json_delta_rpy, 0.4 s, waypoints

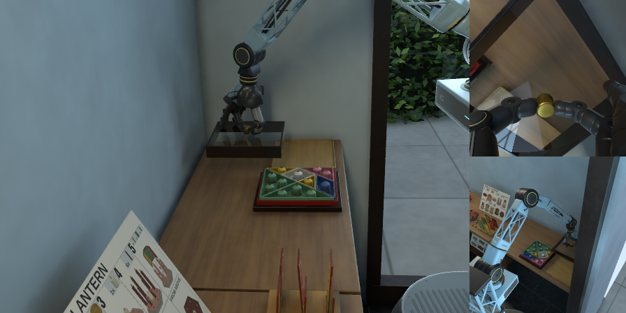R 768 -264 927, 9 -11 -99, 60 -79 14, 19, tips 0 -25 158, 30 95 176, 0 17 159, -30 105 172. Base. Camera 762 1536 1551, 3 -93 -37, -100 0 -6

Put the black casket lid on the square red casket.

{"arm": {"position": {"x": -75.9, "y": 135.6, "z": 0.6}, "rotation": {"roll": 0.4, "pitch": 1.0, "yaw": 0.0}, "grip": 0.03, "thumb": {"thumb_x": 0.0, "thumb_y": 12.9, "thumb_z": -6.3}, "index": {"index_x": 0.0, "index_y": -0.2, "index_z": 0.1}, "middle": {"middle_x": 0.0, "middle_y": -19.9, "middle_z": -11.3}, "ring": {"ring_x": 0.0, "ring_y": 2.8, "ring_z": -1.9}}}
